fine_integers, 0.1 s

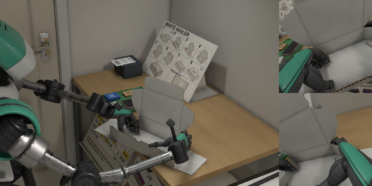R 653 -182 871, -24 82 -51, 97 25 -5, 96, tips 22 -37 106, 22 129 107, 4 130 108, -12 131 104, -31 126 82. L 562 -44 844, 25 -28 -93, -87 -49 -8, 50, tips 14 -14 124, 21 -78 126, 4 -79 125, -14 -80 123, -27 -81 109. Base. Camera -12 -1390 1834, 36 80 -48, 92 -40 2
65333,-18157,87105,-13705,-17165,-7182,9600,2186,-3709,10596,2228,12941,10667,380,13031,10805,-1238,13080,10373,-3090,12575,8239,56169,-4397,84395,25530,-15199,5534,4964,1438,-1386,12446,2085,-7824,12597,403,-7877,12505,-1448,-8003,12275,-2738,-8066,10915,0,0,0

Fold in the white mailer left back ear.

65519,-17921,85987,-13536,-17426,-7596,9555,163,-2726,11142,2435,13086,10608,389,13052,10842,-1283,13110,10433,-3049,12528,8318,55663,-2431,86026,24560,-14356,6396,4928,1438,-1486,12446,2093,-7853,12619,406,-7883,12501,-1348,-8103,12175,-2734,-8084,10913,7,5,4
